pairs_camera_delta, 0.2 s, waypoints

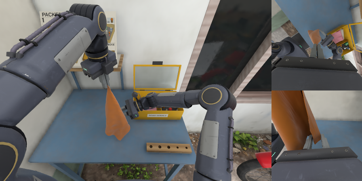R -111 138 654, -92 38 2, -25 -64 73, 29. L -119 -25 454, 0 68 73, 59 -59 55, 2. Base. Head 0 41. Camera 696, 0 -75 -66

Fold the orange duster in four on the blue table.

R: position x=-9 y=+3 z=+0 rotation rx=+0.4 ry=+0.6 rz=-0.5 | L: position x=+0 y=+0 z=+0 rotation rx=+0.0 ry=+0.3 rz=+0.3 grip=+3 | base forward=+0 left=+0 turn_left=+0.0
